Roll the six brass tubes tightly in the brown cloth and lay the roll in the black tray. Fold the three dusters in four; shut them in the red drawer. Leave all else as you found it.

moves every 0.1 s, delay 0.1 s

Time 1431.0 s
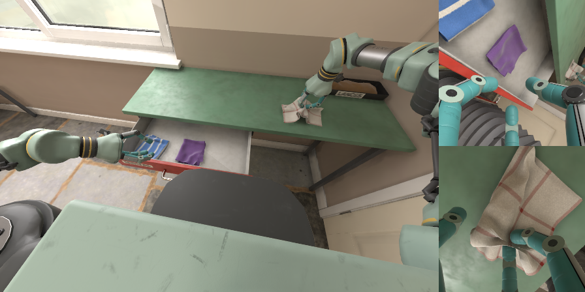C556 R597611382502599512483512402043t500430647i508502645m490501645e603537307 L435613325564567538514441580041t500528647i525486646m476486646e357550249 E510556

R492471490
R491473489
R488476486
R485478484
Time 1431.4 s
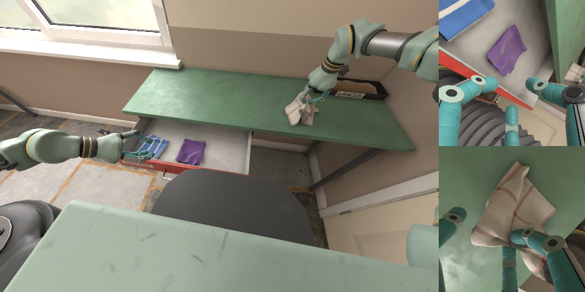C556 R595602380502599512483512402043t500430647i508502645m490501645e604530304 L435613325564567539513441580041t500528647i525486646m476486646e357550249 E510556

R483481482
R481483481
R481484481
R480484480
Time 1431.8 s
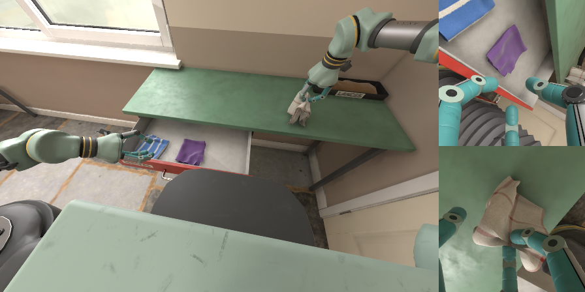C556 R589596374503599512483512402043t500430647i508502645m490501645e606524301 L435613325564567539514441580041t500528647i525486646m476486646e357550249 E510556

R480484480
R480484481
R483486483
R487489487
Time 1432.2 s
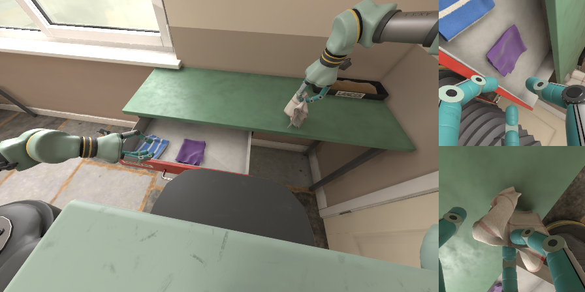C556 R583592369503599512483512402043t500430647i508502645m490501645e608519298 L435613325564567539514441580041t500528647i525486646m476486646e357550249 E510556

R492493491
hold
hold
hold
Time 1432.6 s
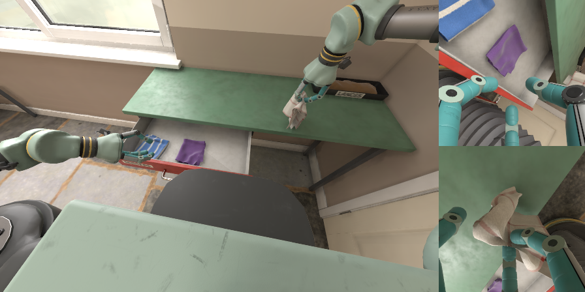C556 R580590366503599512483512402043t500430647i508502645m490501645e608517297 L435613325564567539513441580041t500528647i525486646m476486646e357550250 E510556

hold
hold
hold
hold
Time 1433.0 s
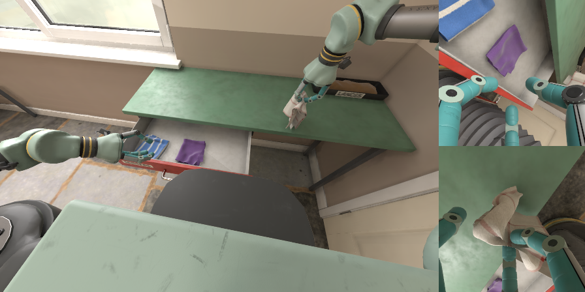C556 R580590366502599512483512402043t500430647i508502645m490501645e608517297 L435613325564567538514441580041t500528647i525486646m476486646e357550250 E510556

hold
hold
hold
hold
hold
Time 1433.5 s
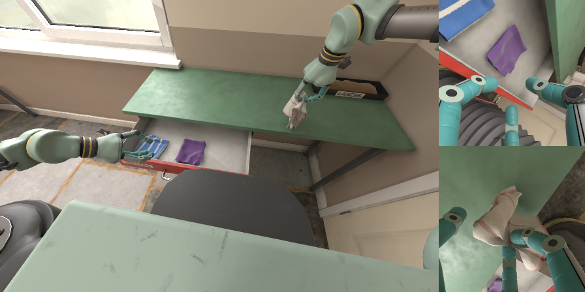C556 R580590366502599512483512402043t500430647i508502645m490501645e608517297 L435613325564567538514441580041t500528647i525486646m476486646e357550250 E510556

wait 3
R489499486
R477501474e502491494
R466501462
R462502458
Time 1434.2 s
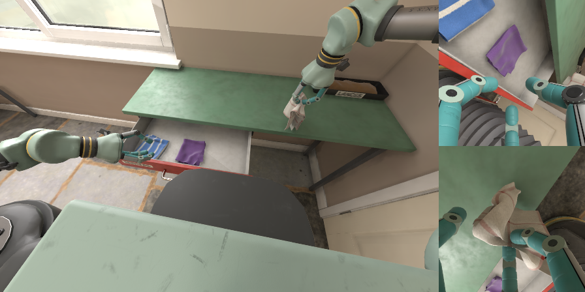C556 R576590362502599512483512402043t500430647i508502645m490501645e609516296 L435613325564567538514441580041t500528647i525486646m476486646e357550249 E510556

R462502457
R462503458
R464505459
R465508461
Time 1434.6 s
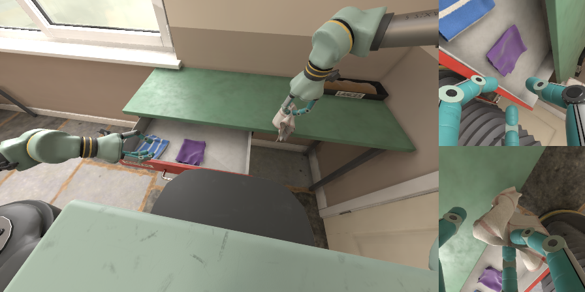C556 R564591349503599512483513402043t500430647i508502645m490501645e609512294 L435614325564567538513441580041t500528647i525486646m476486646e357550250 E510556

R469515465
R473522470
R479533476499500499500
R484542481
